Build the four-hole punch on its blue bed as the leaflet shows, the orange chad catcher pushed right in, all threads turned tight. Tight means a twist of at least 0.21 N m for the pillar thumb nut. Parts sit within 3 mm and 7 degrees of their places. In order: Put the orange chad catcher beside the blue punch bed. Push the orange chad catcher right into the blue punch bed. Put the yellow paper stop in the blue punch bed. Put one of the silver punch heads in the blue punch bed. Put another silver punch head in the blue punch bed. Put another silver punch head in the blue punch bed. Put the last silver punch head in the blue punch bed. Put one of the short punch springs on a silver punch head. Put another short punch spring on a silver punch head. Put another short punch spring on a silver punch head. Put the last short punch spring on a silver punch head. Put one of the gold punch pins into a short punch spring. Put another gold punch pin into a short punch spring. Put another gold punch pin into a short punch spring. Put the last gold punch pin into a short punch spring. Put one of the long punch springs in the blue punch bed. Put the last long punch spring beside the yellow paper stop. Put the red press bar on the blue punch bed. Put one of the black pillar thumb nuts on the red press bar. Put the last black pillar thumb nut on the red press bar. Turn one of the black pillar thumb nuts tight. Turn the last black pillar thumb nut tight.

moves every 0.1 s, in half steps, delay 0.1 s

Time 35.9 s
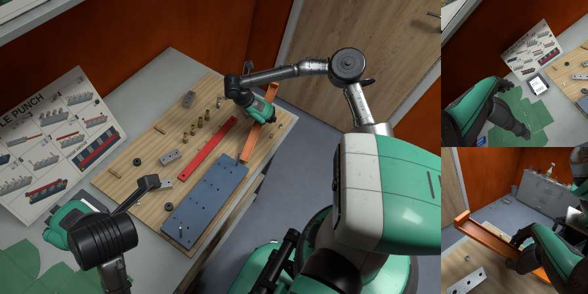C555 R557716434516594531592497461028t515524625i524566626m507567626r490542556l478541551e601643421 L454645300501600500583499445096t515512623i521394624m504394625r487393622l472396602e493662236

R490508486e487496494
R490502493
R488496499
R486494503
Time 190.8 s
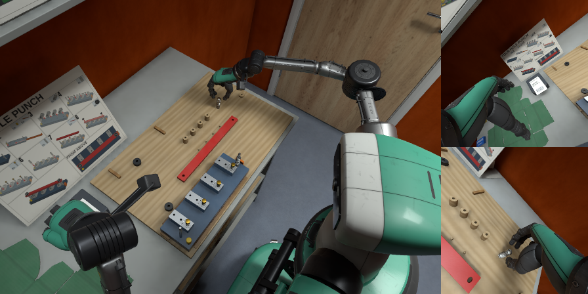C555 R519721461500600501406500533027t515526625i524568626m506568625r490541566l478539560e622660429 L454645300501600500583499445096t515512623i521394624m504394625r487393622l472396602e492662237

R500524500
R500518500
hold
hold
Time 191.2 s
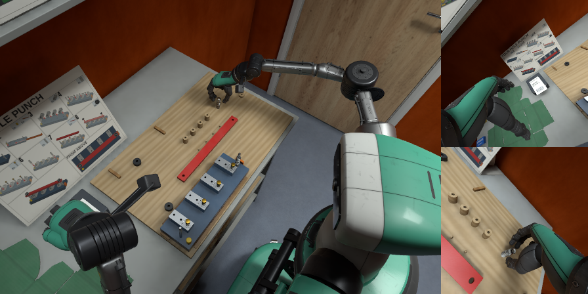C555 R519725461500600500406501534027t515526625i524568626m506568625r490541566l478539560e621661429 L453645300501600500583499445096t515512623i521394624m504394625r487393622l472396602e492662237

hold
Rt500507500i500492500m501495500
hold
Rt500506500i499492499m500495500
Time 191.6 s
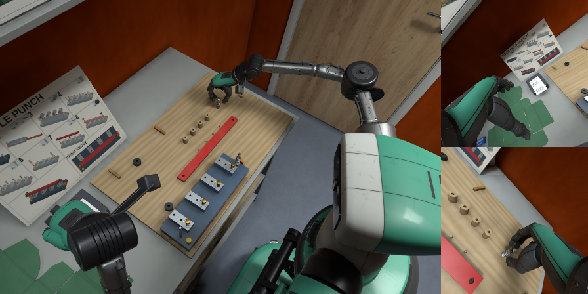C555 R519725461500600500406500534017t515531625i524562626m507564625r490541566l478539560e621661429 L454645300501600500583499445096t515512623i521394624m504394625r487393622l472396602e492662237

Rt500506500i499492499m500495500
Rt500506500i500493500m500495500
Rt500501500i500499500m500495500
Rt500504499i499497499m500499500
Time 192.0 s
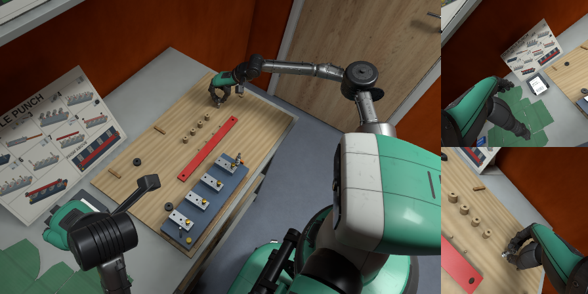C555 R519725461500600500406500534010t515533626i524557626m507559626r490541566l478539560e621661429 L454645300501600500583499445096t515512623i521394624m504394625r487393622l472396602e492662237

Rt501509497i499495498m500498498r500500499l501500499
Rt501510497m500498498r500500497l501500497
Rt501508498
R501492498r500500497l500500497
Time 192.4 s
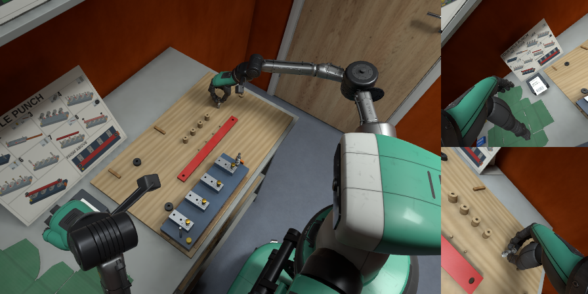C555 R519725461500600500406500534008t515535625i525557626m507560625r490540563l479539557e621661429 L453645300501600500583499445096t515512623i521394624m504394625r487393622l472396602e492662237

R501478498r500500497
R500458500l500501498
R499438497m499497499r500501498
R496428481l500501499e507476497
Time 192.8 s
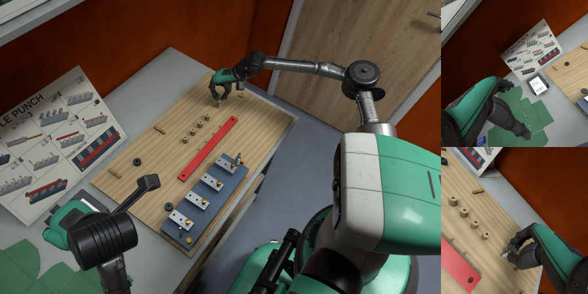C555 R519720461500600500406500534008t515535625i525557626m507560625r490540561l479540555e622660429 L454645300501600500583499445096t515512623i521394624m504394625r487393622l472396602e492662237

R491426453r500501499l500500499e507468493
R485440422t501508498m500497499r500501499
R479464395
R476476378i498494498r500500499l500500499
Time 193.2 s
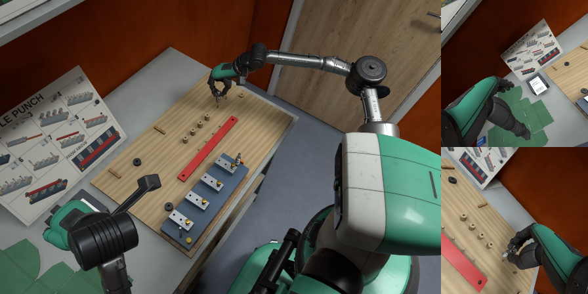C555 R517706447500600500406500534008t515535625i525557626m506559625r490542559l478540554e623654428 L454645300501600500583499445096t515512623i521394624m504394625r487393622l472396602e492662236

R474482370t501509497m500496498l500501499e483474493
R476482371r500500499e471466490
R474482370e465464488
R474480370e457464485
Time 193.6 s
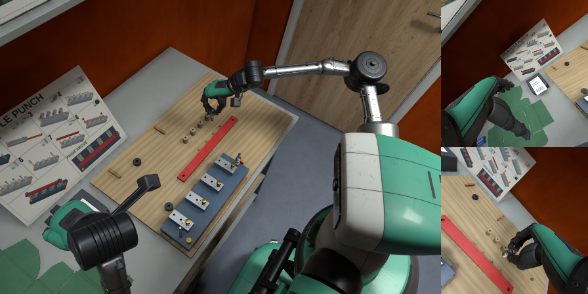C555 R512703425500600500406500534008t515535625i524557626m506559625r490542558l478541553e620650427 L454645300501600500583499445096t515512623i521394624m504394625r487393622l472396602e492662237

R474482370500498500500e447464482
R475482372e441464477
R475482372e435462471
R476482371e431464466
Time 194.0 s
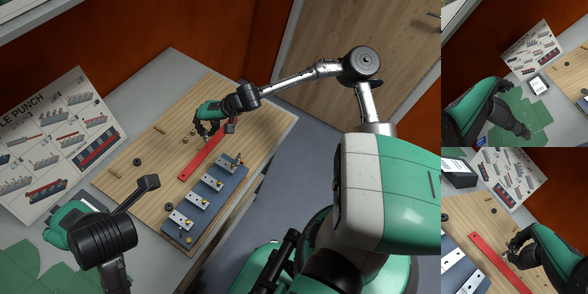C555 R506699399500600501406500534008t515535625i524557626m506559625r490542558l478541553e610643423 L453645300501600500583499445096t515512623i521394624m504394625r487393622l472396602e492662237

R476482371e427464458
R474482370e424464449
R473482371e424464442
R475482372e424470434
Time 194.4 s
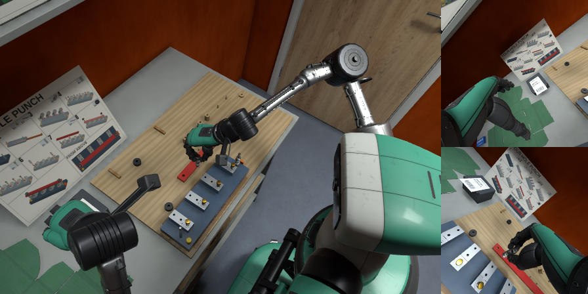C555 R500696370500600501406500534008t515535625i524557626m506559625r490542558l478541553e591633412 L453645300501600500583499445096t515512623i521394624m504394625r487393622l472396602e492662237

R475480372e427472429
R476482371e428478420
R476480371e431482415
R478492379e439490416
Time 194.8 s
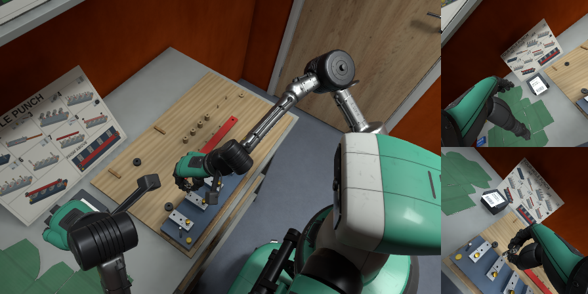C555 R495692347500600501406500534008t515535625i524557626m506559625r490542558l478541553e580629401 L454645300501600500583499445096t515512623i521394624m504394625r487393622l472396602e492662236

R479504395e448496424
R487520426
R494526462
R499524490
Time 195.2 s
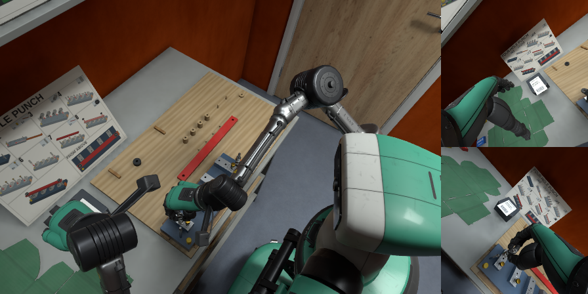C555 R491695328500600501406500534008t515535625i524557626m506559625r490542558l478541553e568629385 L453645299501600500583499445096t515512623i521394624m504394625r487393622l472396602e492662236

R500514500
Rt502509498r499501499l501500499
R500500500i499493498m500497500
hold
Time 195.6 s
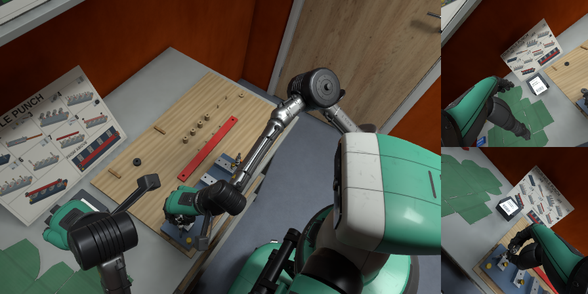C555 R491697328500600501406500534008t515535625i524557626m506559625r490542558l478541552e567629385 L453645300501600500583499445096t515512623i521394624m504394625r487393622l472396602e492662236

hold
R501504503493500500500
R499510504488500499500
R501516503490500501500
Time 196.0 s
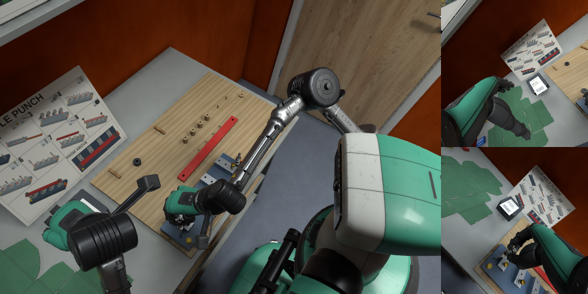C555 R491698328500600497406501534008t515535625i525556626m506559626r490543557l479541552e567631387 L454645300501600500583499445096t515512623i521394624m504394625r487393622l472396602e492662236

R502520501
R500524500
R500528500
R500540500e492510497
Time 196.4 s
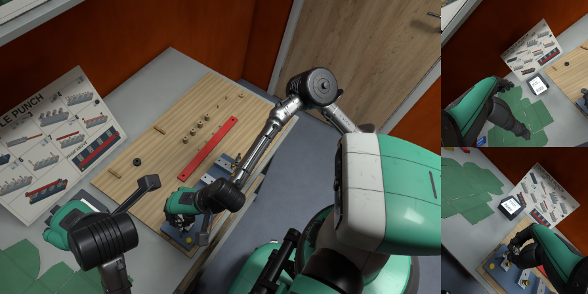C555 R491701328499600495406501533007t515535625i525556626m506559626r490543557l479541552e567632388 L454645300501600500583499445096t515512623i521394624m504394625r487393622l472396602e492662236

R502554501e491512496
R502566501e484520494
R500566500e483522493
R500554500
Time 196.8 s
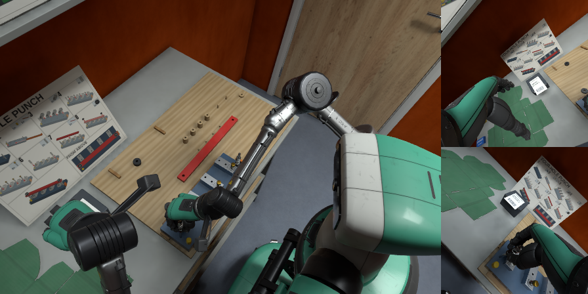C555 R491713328500600495406502533007t515535625i525556626m506559626r490543557l479541552e564636387 L453645300501600500583499445096t515512623i521394624m504394625r487393622l472396602e492662237

R501540503
R502522501
hold
hold
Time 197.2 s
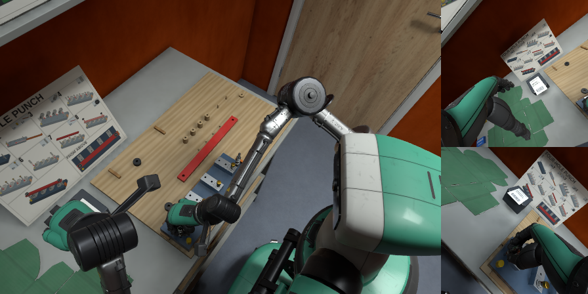C555 R491719328500600495406501533007t515535625i525556626m506558626r490543557l479541552e563638386 L454645300501600500583499445096t515512623i521394624m504394625r487393622l472396602e492662237

hold
Rt501505499i499497499m500499499
Rt500499500i500499500m500499500
Ri500501500m500501500
Rt500499500i500502500m500502500
Rt500498500i500502500m500503500
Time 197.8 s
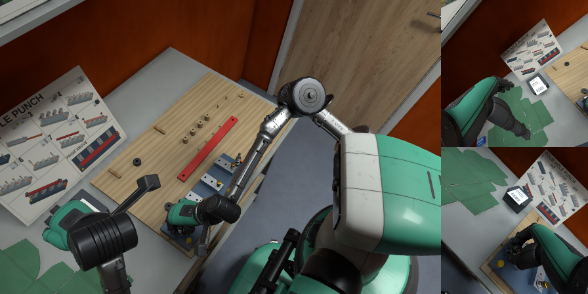C555 R491718328500600495406501533010t515533625i525557626m506559626r490543557l479541552e563638386 L453645300501600500583499444096t515512623i521394624m504394625r487393622l472396602e492662237

Rt500497500i500503500m500503500
Rt500493499i499509499m500508500r500500502l500499502
Rt500492499i499511499m500509500l500499504
Rt500494499m500506499r501497504l500499503
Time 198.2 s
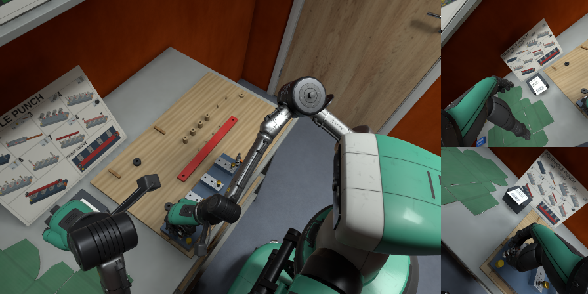C555 R491718328500600495406501533022t515528625i524564626m506566626r490542558l478541553e563638386 L453645300501600500583499445096t515512623i521394624m504394625r487393622l472396602e492662237

Rt500498500m500502500r500499503l501498503
Ri500501500l501499503
Rr500500502l501499503
R500496500r500500502
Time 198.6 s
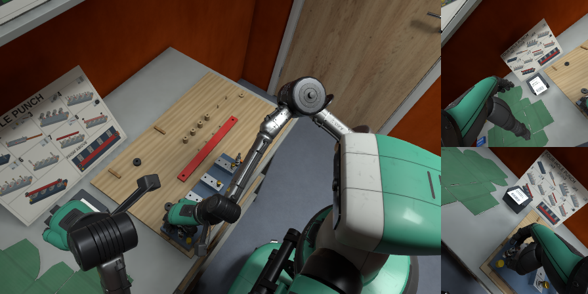C555 R491718328500600495406501533030t515524625i524570625m506570626r490541562l479539557e563638386 L453645300501600500583499445096t515512623i521394624m504394625r487393622l472396602e492662237

R500492500r500500502l500500502
R500490500r500500502
hold
Rr500499501
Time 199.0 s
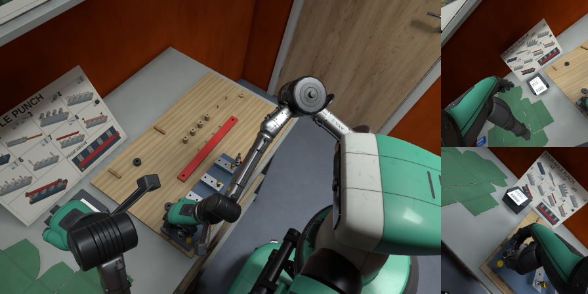C555 R491717328500600495406501533030t515524625i524570625m506570626r490541565l479539560e563638386 L453645300501600500583499445096t515512623i521394624m504394625r487393622l472396602e492662237

hold
hold
Rt500495500i500505500m500505500
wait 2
Rt500498500
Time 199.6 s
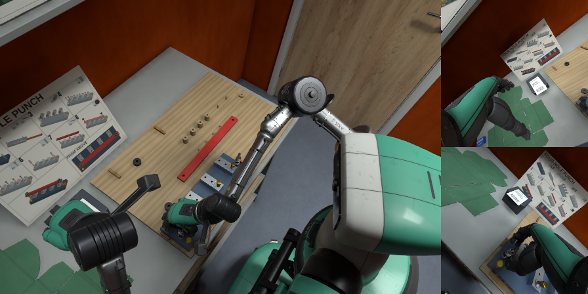C555 R491717328500600495406501533039t515520625i524574625m506574626r490540566l479539560e563638386 L453645300501600500583499445096t515512623i521394624m504394625r487393622l472396602e492662237

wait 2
R500492500
R500478500
R503460509
R505442525500502500500e525474517
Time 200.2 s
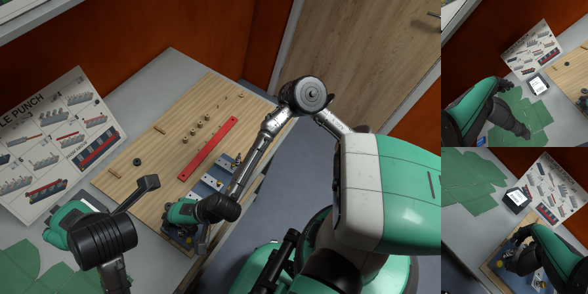C555 R491716328500600495406502533040t515519625i524575625m506574626r490540566l479539560e563637387 L453645300501600500583499445096t515512623i521394624m504394625r487393622l472396602e492662237

R512448554501506498500e537474534
R519474590503508499500e548482554
R524502615503510499500e556496571
R526514626503512499500e559504573
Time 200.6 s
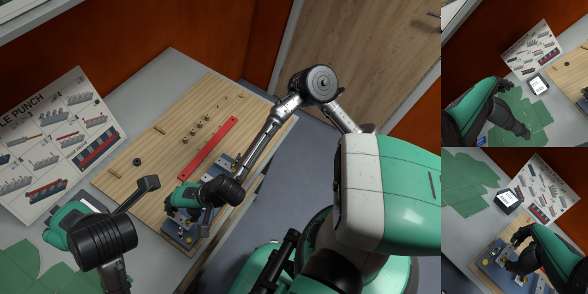C555 R493707338500600496407501537040t515519625i524575625m506574626r490540566l479539560e570633393 L454645299501600500583499444096t515512623i521394624m504394625r487393622l472396602e492662237

R526518626503512499500e561510570
R527520624503512499500e563512564
R527518624503512499500e565514558
R527518624503512499500e568514553
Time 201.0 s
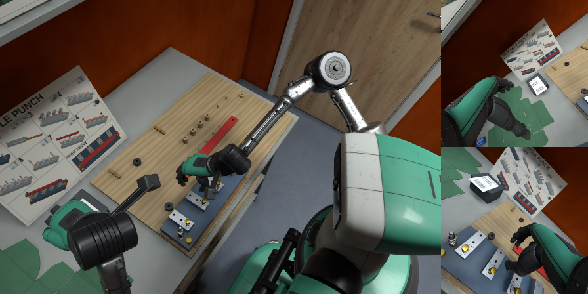C555 R499710363500600497410501544040t515519625i524575625m506574626r490540566l479539560e583634408 L453645300501600500583499444096t515512623i521394624m504394625r487393622l472396602e492662236

R526520626503512499500e566522549
R526520623503510499500e565524543
R526520623504510498500e564522538
R525524620503512499500e558542539
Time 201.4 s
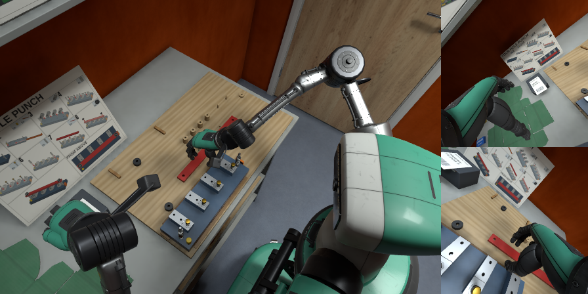C555 R505714388500600498414501551040t515519625i524575625m506574626r490540566l479539560e597638418 L453645300501600500583499445096t515512623i521394624m504394625r487393622l472396602e492662236

R521538601503510499500e544550535
R515560570503508499500e524548526
R508564539e507550519
R502550516e498544513
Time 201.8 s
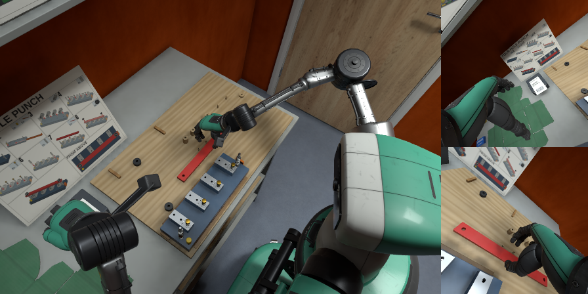C555 R509722409500600500417500556040t515519625i524575625m506574626r490540566l479539560e606647424 L454645300501600500583499445096t515512623i521394624m504394625r487393622l472396602e492662237

R501530503e498522506
R501512498e497504501
hold
hold
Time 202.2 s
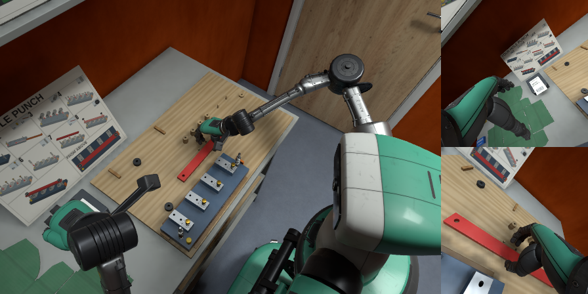C555 R510730411500600500418500557040t515519625i524575625m506574626r490540566l479539560e606652426 L453645300501600500583499445096t515512623i521394624m504394625r487393622l472396602e492662237

hold
R499508497
R499518497
R499524497
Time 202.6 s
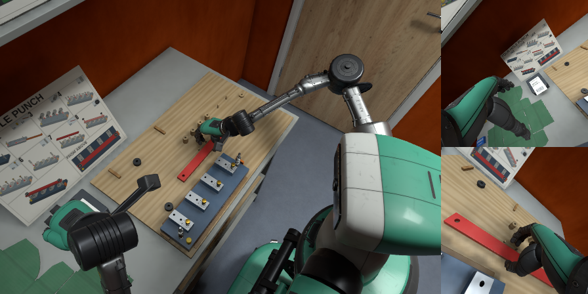C555 R510731410500600501418500557040t515519625i524575625m506574626r490540566l479539560e605653426 L454645300501600500583499445096t515512623i521394624m504394625r487393622l472396602e492662237

R500520500
R502512501
R502504501
hold
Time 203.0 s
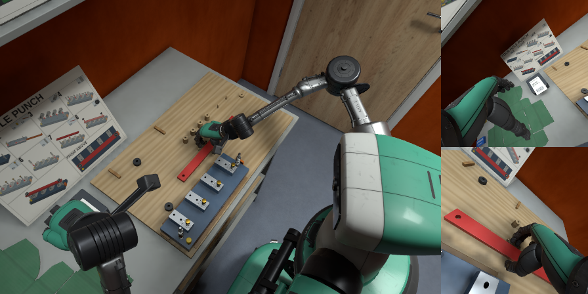C555 R510734410500600500418500557040t515519625i524575625m506574626r490540566l479539560e604654426 L453645300501600500583499445096t515512623i521394624m504394625r487393622l472396602e492662237

hold
Rt500506500i500495500m500494500
hold
Rt500506500i500495500m500494500
Rt500505500i500495500m500494500
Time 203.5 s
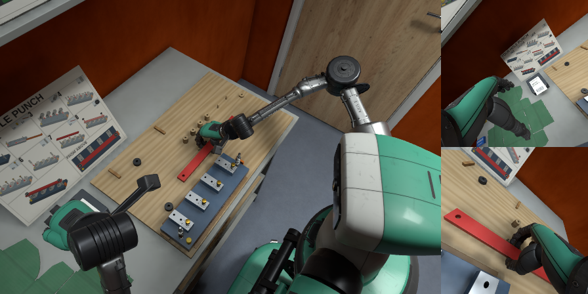C555 R510734410500600501418500557030t515524625i524570625m506569626r490540566l479539560e604654426 L454645300501600500583499445096t515512623i521394624m504394625r487393622l472396602e492662237

Rt500505500i500495500m500494500
R500500500t500500499i500495500m500499499
Rt501513497i499495499m500494497r500500499l500500499
Rt502526492i498490497m500488495r500500497l501500497
Rt504535487i498486495m499484494
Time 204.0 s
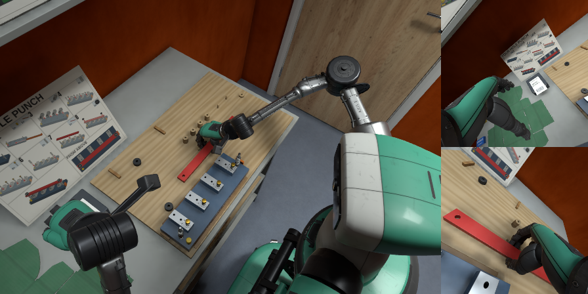C555 R510734410500600501418500557026t515525625i524566626m506566625r490540565l478539559e604654426 L453645300501600500583499445096t515512623i521394624m504394625r487393622l472396602e492662237

Rr500500497l501501497
R500492500i498484495m499483493r500500497l501501497
R500480500
R501462496t503533487r500500497l500500498
